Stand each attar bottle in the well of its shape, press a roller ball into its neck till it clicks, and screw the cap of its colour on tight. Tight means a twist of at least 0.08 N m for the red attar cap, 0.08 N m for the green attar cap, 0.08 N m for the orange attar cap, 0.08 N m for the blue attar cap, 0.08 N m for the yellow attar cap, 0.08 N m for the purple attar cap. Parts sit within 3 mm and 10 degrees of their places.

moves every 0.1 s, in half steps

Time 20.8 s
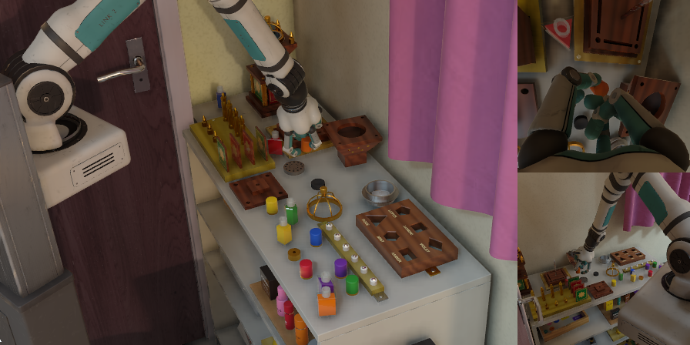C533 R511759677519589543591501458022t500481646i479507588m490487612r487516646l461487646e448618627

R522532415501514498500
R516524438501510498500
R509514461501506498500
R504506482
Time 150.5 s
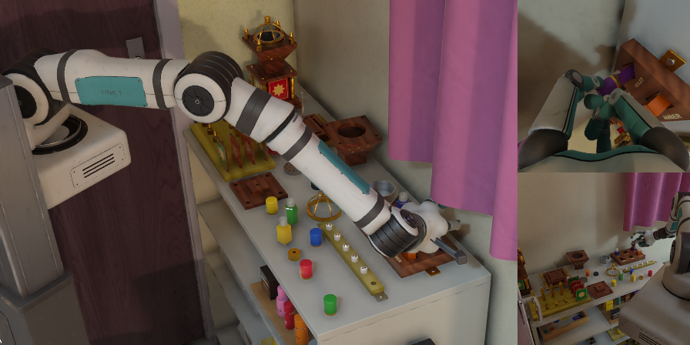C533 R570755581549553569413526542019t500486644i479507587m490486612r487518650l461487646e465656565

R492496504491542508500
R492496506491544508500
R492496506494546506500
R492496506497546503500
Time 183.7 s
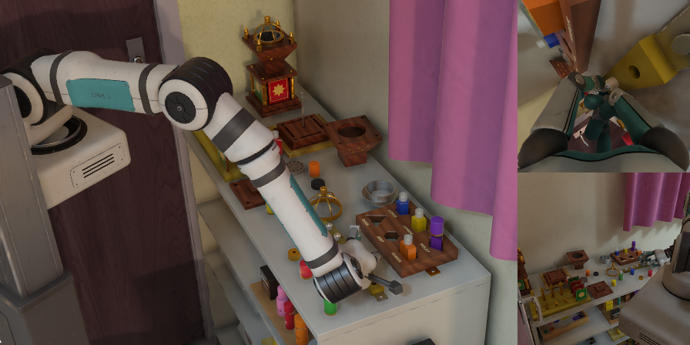C533 R528771577520553582404526507014t500486647i479507587m490486612r492512647l461487646e461656554

Rt500504498r503496498
Rt500505497
Rt500505497r502496497
R498496499t500506497
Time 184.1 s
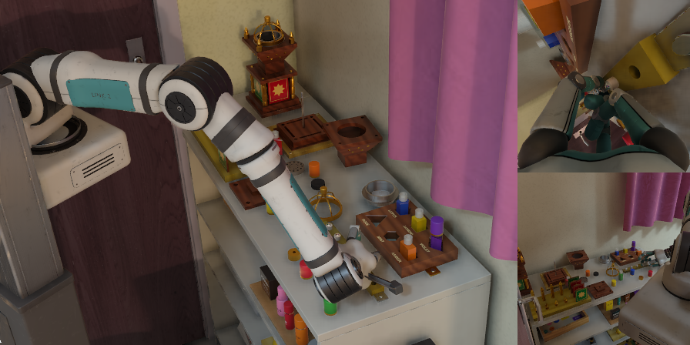C533 R528771577520553582404526507013t500487646i479507587m490486612r492512647l461487646e461656554

R498494499
R498494499
R497494501
R497492501
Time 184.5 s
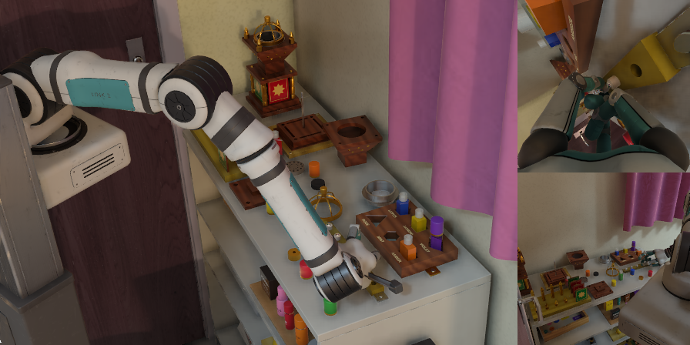C533 R528770577520553582404526507013t500489645i479507587m490486612r491513647l461487646e460656554

R498490499
R498488499
R499484502
R501476503501502498500
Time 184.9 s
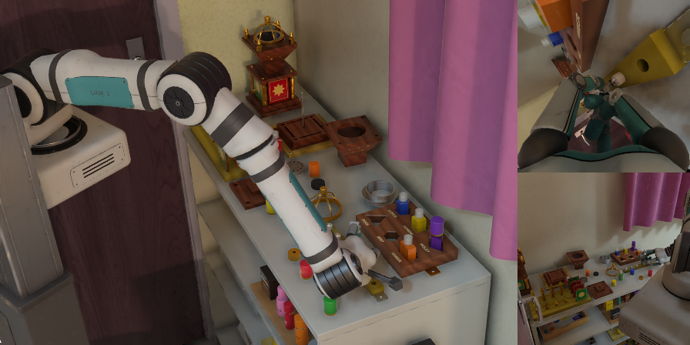C533 R528768577520553582404526507013t500489645i479507587m490486612r492513647l461487646e460654554

R504470506501506498500
R520462515500518500500
R539458528500532500500
R560460541498546499500
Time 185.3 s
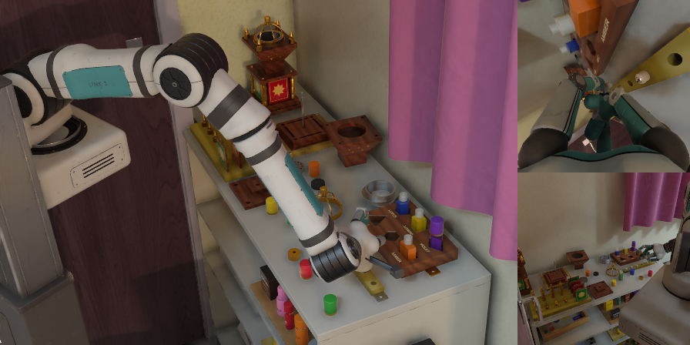C533 R533760580531553579406527520013t500489645i479507587m490486612r492513647l461487646e460645557

R572468549500556500500
R575472552500560500500
R576476551500560500500
R572482549498558499500
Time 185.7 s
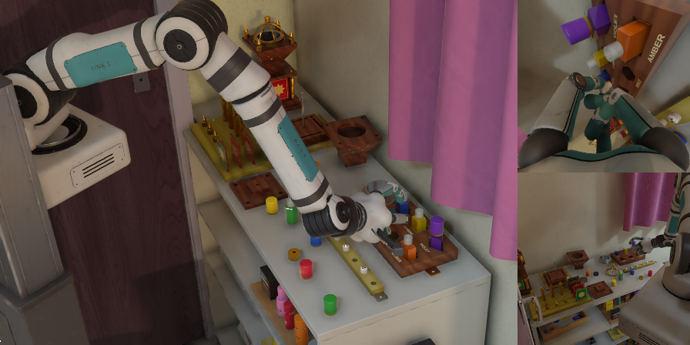C533 R551754590561553559422526557013t500489645i479507587m490486612r492513647l461487646e461635570

R565488545498552499500
R548492533500538500500
R529498520500526500500
R514498509
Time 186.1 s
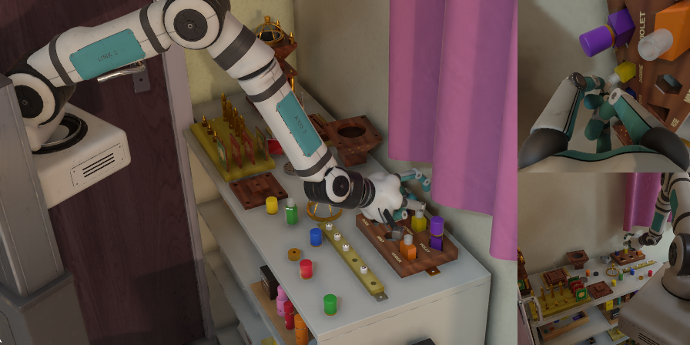C533 R562753597575554539442526577013t500489645i479507587m490486612r492513647l461487646e463632582

hold
hold
R497498501501500498500
hold
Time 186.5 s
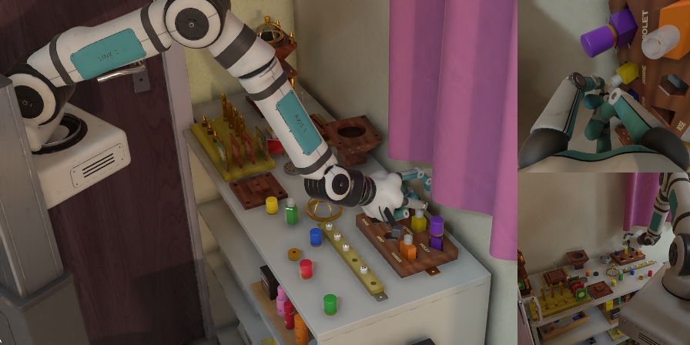C533 R563753597576553537443526578013t500489645i479507587m490486612r492513647l461487646e463633582

hold
R496496499504500501500
R496498499508500501500
R498500499510500501500
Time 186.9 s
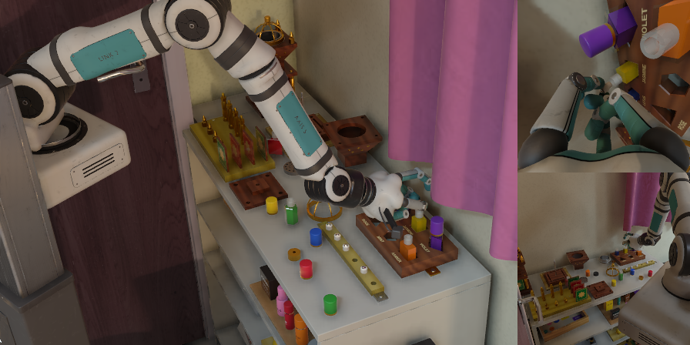C533 R563753597576552539443524579013t500489645i479507587m490486612r492513647l461487646e463633582

R498502499510500501500
R498504499
R498506499
R498506499
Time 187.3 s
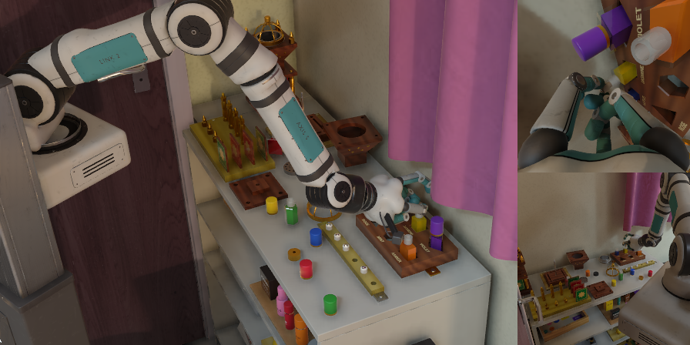C533 R563755597575551541443520580013t500489645i479507587m490486612r492513647l461487646e464635581

R496504499
R496502499
hold
hold
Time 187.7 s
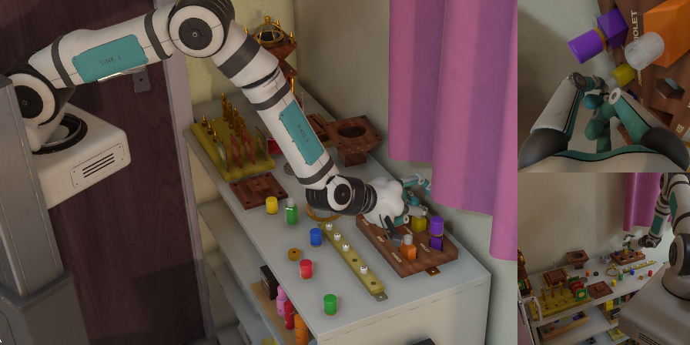C533 R563756597575551541443520580013t500489645i479507587m490486612r492513647l461487646e464636581

R497496501
Rt500493499r497504500
hold
Rt500493500r497504500
Rt500491500r497504500
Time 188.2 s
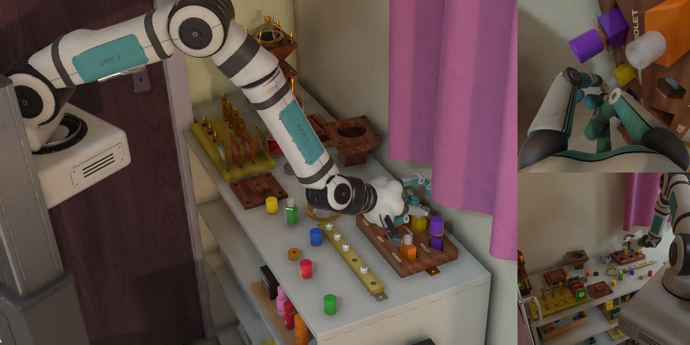C533 R563756597575551541443520580020t500482644i479507587m490486612r489516647l461487646e464636581

Rt500491501r497504500
Rt500492501r497504499
Rt500495502r496504500
Rr496504500
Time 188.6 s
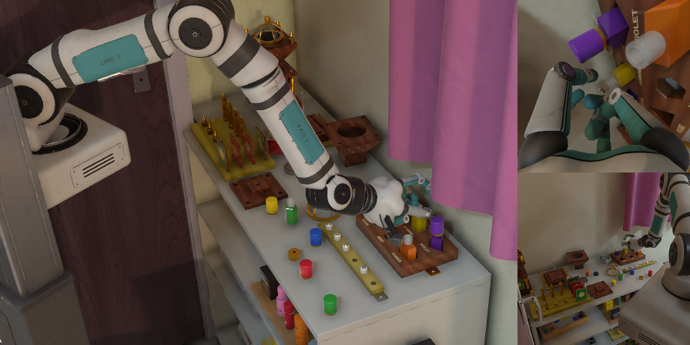C533 R563756597575551541443520580030t500472646i479507587m490486612r486520646l461487646e464636581

hold
hold
R494492504498500499500
R491486509497500497500
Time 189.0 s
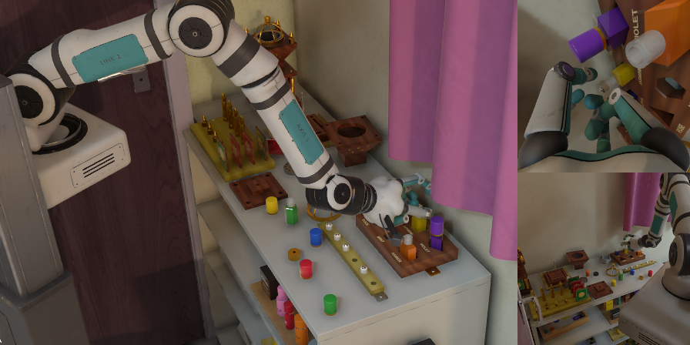C533 R563755598575551541443520580033t500471647i479507587m490486612r483523646l461487646e464636581

R485482518495500496500
R481484525493500496500
R482490523494500494500
R485498518
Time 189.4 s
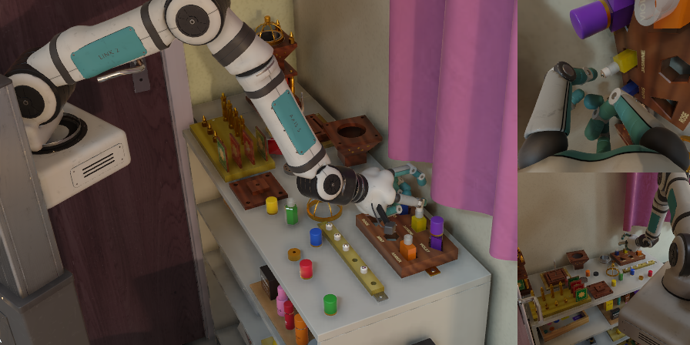C533 R560753602577550539444526579033t500471647i479507587m490486612r483523646l461487646e463632584

R493502508498500499500
R497504503
R497510501
R496514499
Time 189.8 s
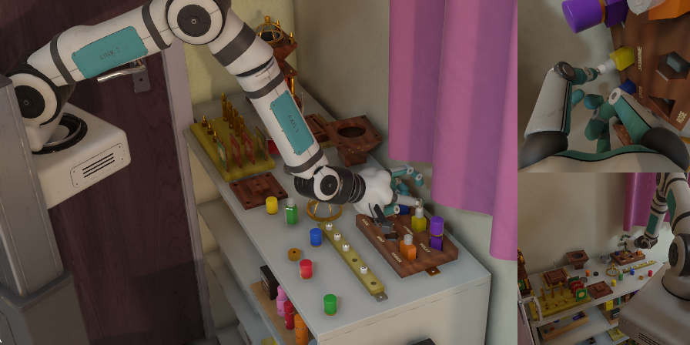C533 R559754603577550538444527578033t500471647i479507587m490486612r483523646l461487646e463633585

R496518499t500501500
R496522501t500502499
R496524501t500503499
R496526501t500504499
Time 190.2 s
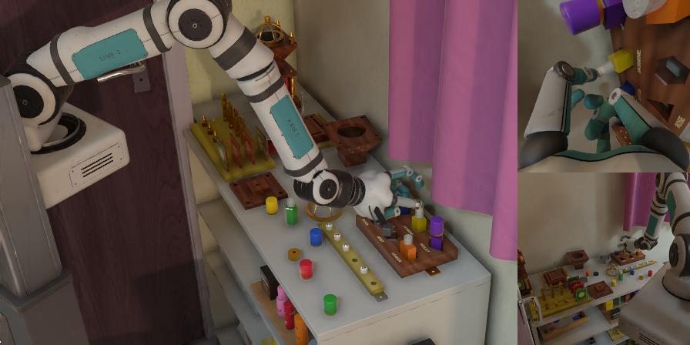C533 R560755603579549538445528578033t500472646i479507587m490486612r483523646l461487646e464634585

R494526500
Rt500504500
hold
Rt500504501
R493524502t500504501
R493514502t500503501
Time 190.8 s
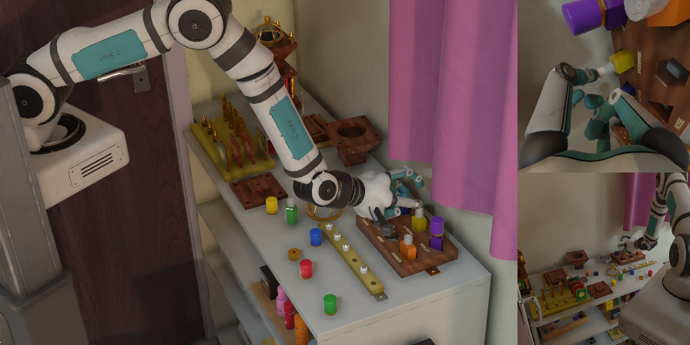C533 R560755603579548538445529578032t500473646i479507587m490486612r483523646l461487646e464635585

R493502502
R492488504503500505500t500502499
R485480506t500501497
R464482513502496501500t500500496
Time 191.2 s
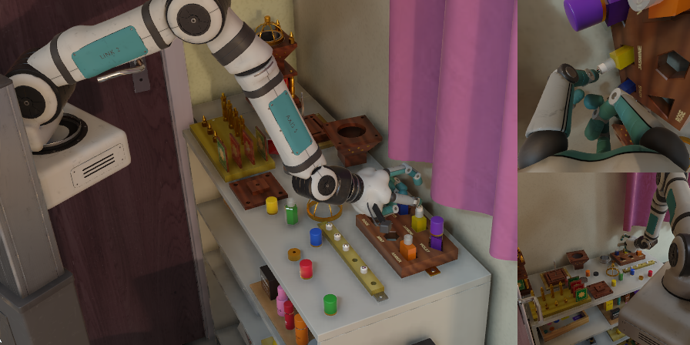C533 R558753603578550538444528578031t500475646i479507587m490486612r483523646l461487646e463631585

R441490520503494499500t500497499
R418498530502492501500t500497502
R406500536500490500500
R399502538499490502500
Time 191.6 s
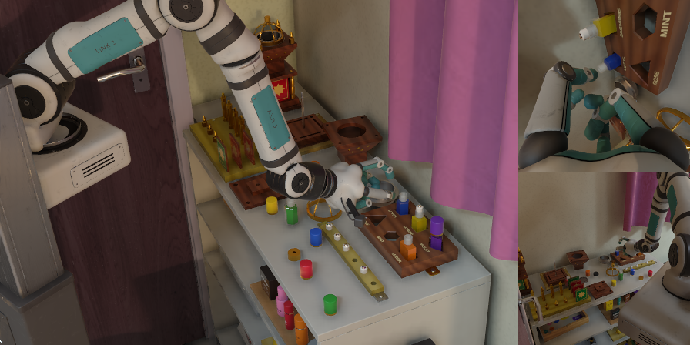C533 R542752610576550543440527575033t500472646i479507587m490486612r483523646l461487646e460626587

R399502538499490502500
R399500538499488502500
R397502537499488502500
R399502536497490501500
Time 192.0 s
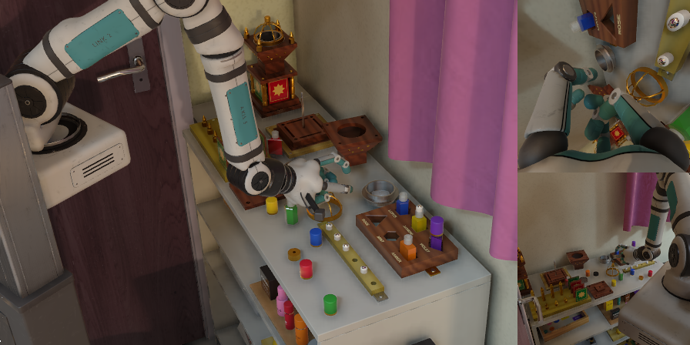C533 R520753618571551548434527570033t500471647i479507587m490486612r483523646l461487646e457621589

R399506536497490501500
R399510536499488502500
R400516534500488500500
R408522528500490500500
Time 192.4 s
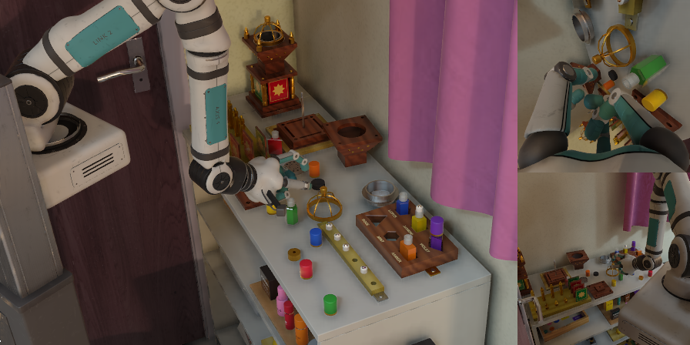C533 R498755626567552552429527564033t500471647i479507587m490486612r483523646l461487646e458621593

R419528522501492503500
R441524512501494503500
R463516504
R483508501
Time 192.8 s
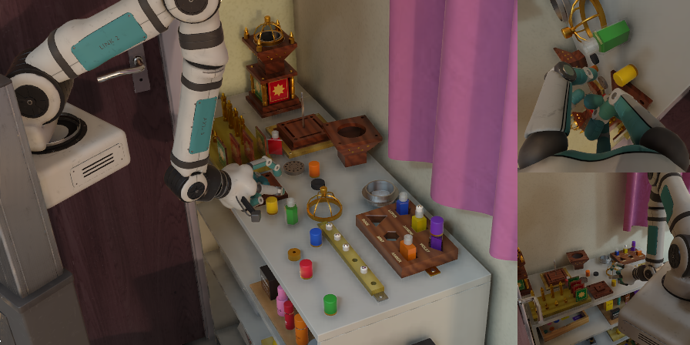C533 R485760629564553555426526561033t500471647i479507587m490486612r483523646l461487646e461627595

R494502500500498500500
hold
hold
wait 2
R500500500
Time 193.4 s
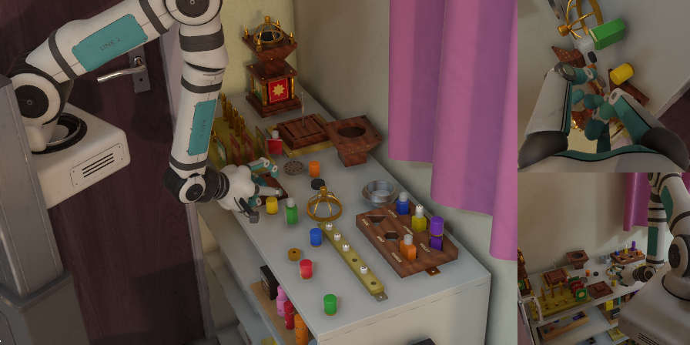C533 R485761629564553556425526561033t500471647i479507587m490486612r483523646l461487646e461627594

R501500498
hold
hold
hold
R498504499
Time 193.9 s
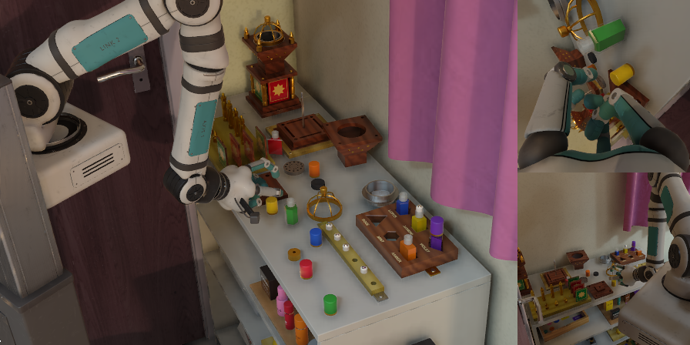C533 R485761629564553556425526561033t500471647i479507587m490486612r483523646l461487646e462627594

R498510499
R498520499
R500528500
R500532500502500501500
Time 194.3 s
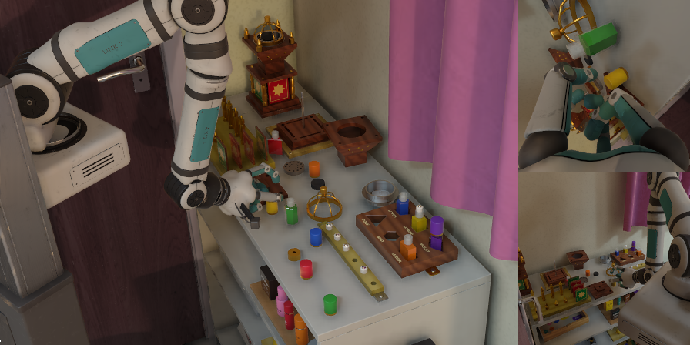C533 R485765629564553556425526561033t500471647i479507587m490486612r483523646l461487646e464632594

R498530499
R498522499
R498514499
hold
